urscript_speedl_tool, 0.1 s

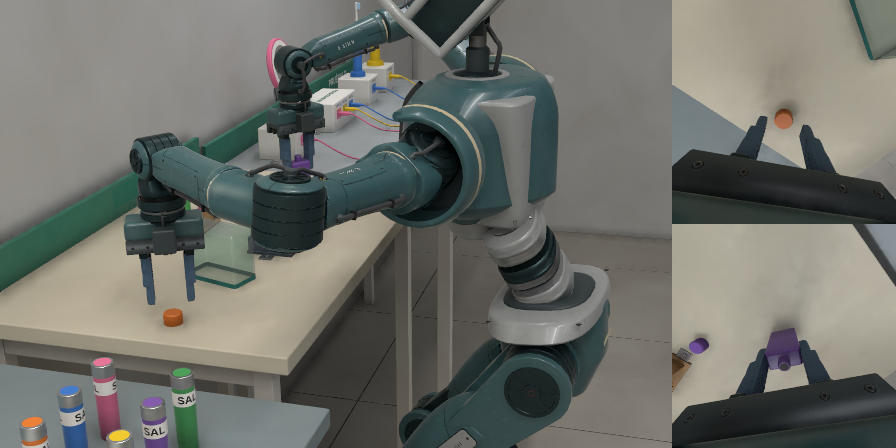R -95 546 1937, 0 100 0, 80 0 60, 42. L -262 569 1346, 0 100 0, 99 0 15, 46. Base. Camera 617, -1 33 94, 100 3 0

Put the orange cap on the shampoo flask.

speedl(in_tool([-0.003, -0.004, -0.039, 0.00, 0.00, 0.04]), a=5) # right
rq_move(166) # right
speedl(in_tool([0.000, 0.000, 0.000, 0.00, 0.00, 0.00]), a=5) # left
rq_move(148) # left
set_base([0.000, 0.000, 0.00])
